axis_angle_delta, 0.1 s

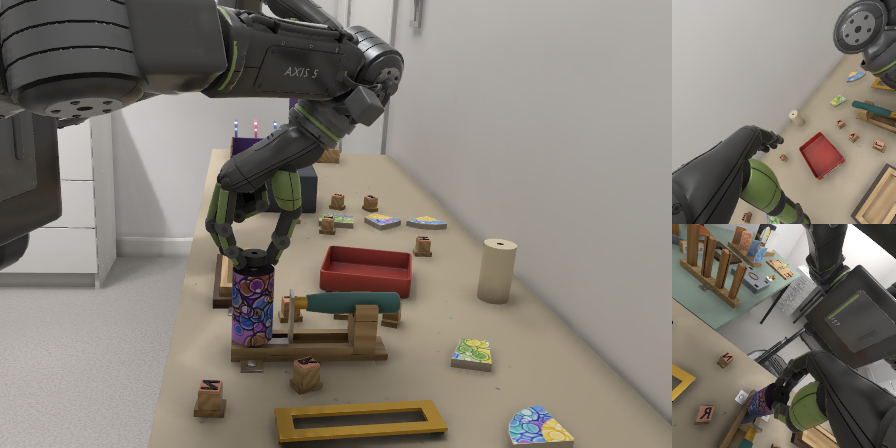R 426 -22 118, 0 0 -100, -93 -36 0, 18, tips 14 31 124, 24 64 125, 6 64 125, -10 43 56, -22 42 51. L 414 252 261, 0 0 -100, -100 0 0, 96, tips 15 12 123, 21 -106 124, 4 -106 125, -13 -107 122, -28 -104 102. Base. Camera 615 -640 358, -16 94 -30, 98 19 6

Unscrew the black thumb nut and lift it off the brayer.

right position: 0.0 0.0 -0.1; rotation: -0.71 -0.45 -0.54 0.5; gripper: 0.3; thumb: 0.1 1.0 -0.3; index: -0.1 -0.4 -0.1; middle: 0.0 -0.4 -0.1; ring: 0.0 0.0 0.0; little: 0.1 -0.1 0.1
left position: 0.0 0.0 0.0; rotation: -0.07 -1.00 0.00 0.1
base: 0.0 0.0 0.0
